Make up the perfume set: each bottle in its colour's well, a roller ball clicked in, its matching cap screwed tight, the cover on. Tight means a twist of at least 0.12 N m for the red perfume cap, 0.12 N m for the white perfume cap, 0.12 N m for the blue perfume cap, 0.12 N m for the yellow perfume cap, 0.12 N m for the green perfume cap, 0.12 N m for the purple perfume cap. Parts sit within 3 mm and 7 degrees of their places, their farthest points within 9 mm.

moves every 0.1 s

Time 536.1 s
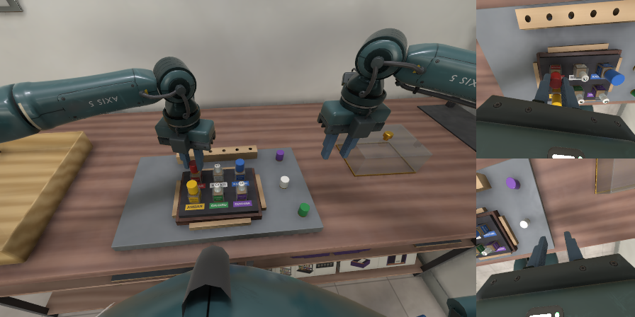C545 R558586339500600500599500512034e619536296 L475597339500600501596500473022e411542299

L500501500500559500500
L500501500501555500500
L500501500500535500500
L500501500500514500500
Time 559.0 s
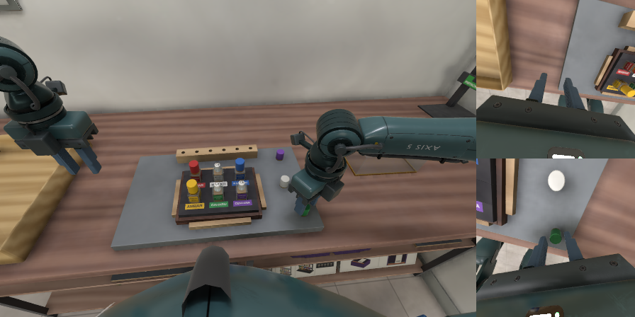C545 R543610320500600500580500560034e615546301 L423585324500600501600500507034e378538264

R500511500
R500506500
hold
hold
hold
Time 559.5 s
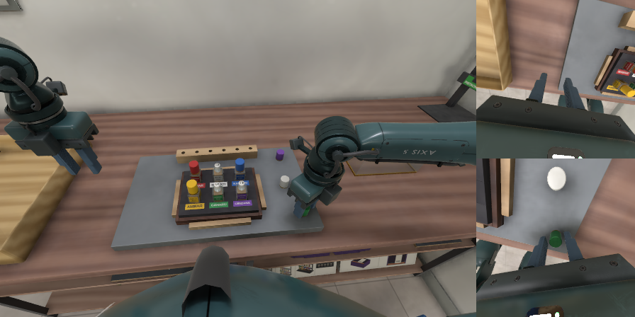C545 R543613320500600500580500560034e615546301 L423585324500600501600500507034e378538264

R500500500500500499466
hold
hold
hold
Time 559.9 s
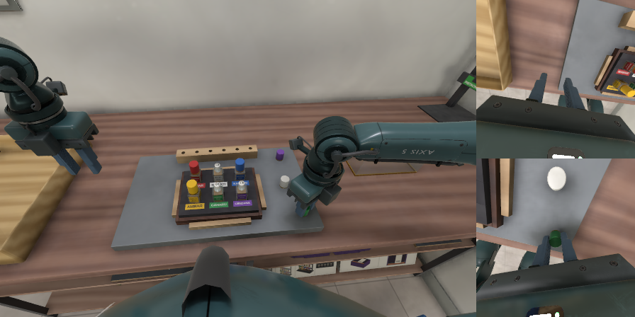C545 R543613320501600500580499560021e615546301 L423585324500600501600500507034e378538264

R500494500500499500500
R500482500500498500500
R498469501500494500500
R495459501499489500500
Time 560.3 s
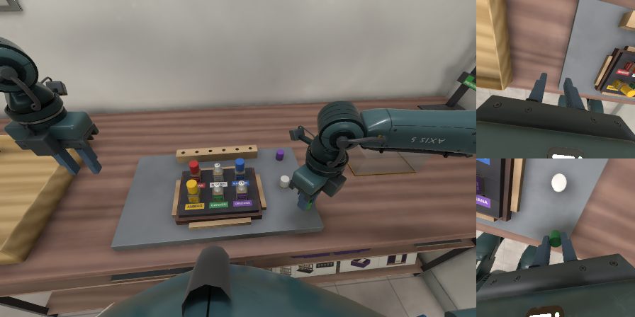C545 R543604320501600500576499565021e615544301 L423585324500600501600500507034e378538264

R487456502499486500500
R477457503500484500500
R465466504500483500500
R455480506500483500500e459486529
